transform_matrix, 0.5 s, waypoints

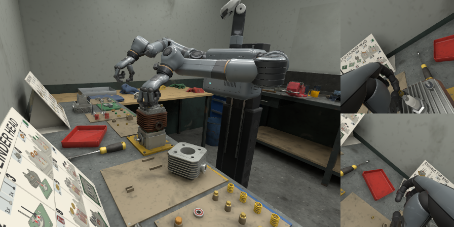R 529 -327 236, 0 0 -100, 100 -10 0, 9, tips 17 28 107, 26 64 109, 6 43 74, -13 40 67. L 579 -9 180, 0 0 -100, -99 -15 0, 0, tips 17 -44 105, 25 -55 108, 6 -45 64, -14 -43 57. Base. Camera 977 583 379, -62 -73 -29, -77 64 4
right matrix: 0.098 0.995 -0.005 0.529 0.995 -0.098 -0.001 -0.327 -0.001 -0.005 -1.000 0.236; gripper: 0.009; thumb: 0.017 0.028 0.107; index: 0.026 0.064 0.109; middle: 0.006 0.043 0.074; ring: -0.013 0.040 0.067
left matrix: 0.153 -0.988 0.000 0.579 -0.988 -0.153 0.005 -0.009 -0.005 -0.001 -1.000 0.180; gripper: 0.000; thumb: 0.017 -0.044 0.105; index: 0.025 -0.055 0.108; middle: 0.006 -0.045 0.064; ring: -0.014 -0.043 0.057
base: 0.000 0.000 0.000

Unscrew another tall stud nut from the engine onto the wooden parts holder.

right matrix: 0.098 0.995 -0.005 0.529 0.995 -0.098 0.000 -0.327 -0.001 -0.005 -1.000 0.236; thumb: 0.018 0.027 0.107; ring: -0.013 0.040 0.066
left matrix: 0.148 -0.989 -0.006 0.578 -0.989 -0.148 0.006 -0.010 -0.007 0.005 -1.000 0.175; thumb: 0.018 -0.047 0.104; index: 0.024 -0.050 0.105; middle: 0.006 -0.044 0.064; ring: -0.013 -0.043 0.057
base: 0.000 0.000 -0.001
